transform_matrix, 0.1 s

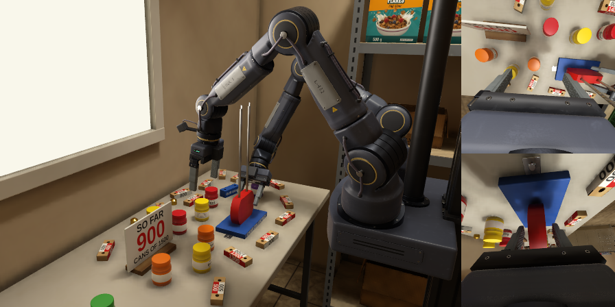R 484 -33 76, 0 67 -74, -100 -1 0, 58. L 523 191 222, 12 0 -99, 0 -100 0, 107. Base. Camera -18 1068 626, 44 -85 -30, -89 -46 1
right matrix: 0.006 -1.000 -0.004 0.484 -0.739 -0.007 0.673 -0.033 -0.673 -0.001 -0.739 0.076; gripper: 0.058
left matrix: 0.993 -0.001 0.121 0.523 -0.001 -1.000 0.002 0.191 0.121 -0.003 -0.993 0.222; gripper: 0.107
base: 0.000 0.000 0.000

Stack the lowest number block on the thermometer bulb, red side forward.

right matrix: 0.006 -1.000 -0.004 0.484 -0.739 -0.007 0.673 -0.037 -0.673 -0.001 -0.739 0.081
left matrix: 0.993 -0.001 0.122 0.523 -0.001 -1.000 0.003 0.191 0.122 -0.003 -0.993 0.222
